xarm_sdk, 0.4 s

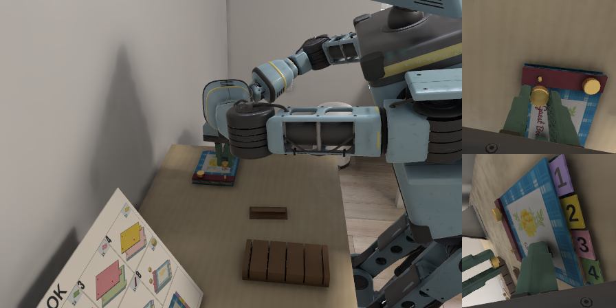R 521 -163 828, 12 82 -56, -7 -56 -83, 0. L 500 -56 871, 0 1 -100, 100 -6 0, 21. Base. Camera 270 978 1537, 17 -84 -52, -98 -19 -2
right.set_servo_cartesian([521.0, -163.2, 828.1, -124.4, -0.6, -7.8])
right.set_gripper_position(0)
left.set_servo_cartesian([500.3, -56.4, 870.5, 180.0, -0.6, 86.6])
left.set_gripper_position(163)
base.move(0.0, 0.0, 0.0)

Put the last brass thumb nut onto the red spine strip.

right.set_servo_cartesian([520.4, -163.5, 823.9, -124.9, -0.4, -7.8])
left.set_servo_cartesian([500.9, -56.9, 857.4, 179.6, -0.5, 89.6])
left.set_gripper_position(0)
base.move(0.1, 0.0, 0.0)
